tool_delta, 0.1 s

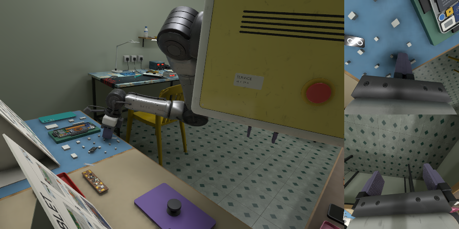R 434 402 843, 0 100 0, 92 0 -40, 94. L -244 443 821, -24 97 0, -1 0 100, 0. Base. Camera 1310, 3 37 93, 100 -9 0

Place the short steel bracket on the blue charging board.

R500500500 L497501484500494500523 B500500500
